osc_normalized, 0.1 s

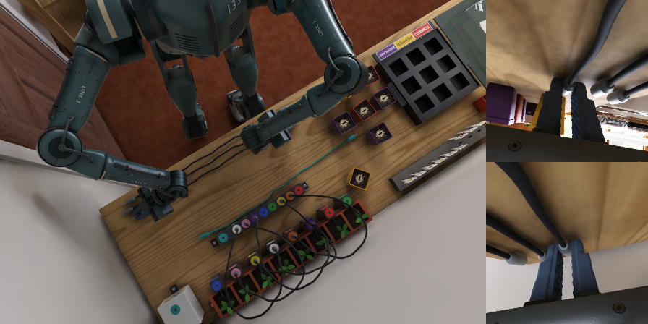R 470 -379 15, 16 -76 -63, 98 21 0, 11. L 352 178 15, -16 74 -66, -98 -21 0, 11. Base. Camera 563 -92 1040, -13 7 -99, 34 94 2

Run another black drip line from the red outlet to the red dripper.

[0.001, 0.031, 0.083, 0.044, 0.005, -0.015, 1.00, 0.012, -0.014, 0.076, -0.045, -0.013, 0.014, 1.00, 0.000, 0.000, 0.000]
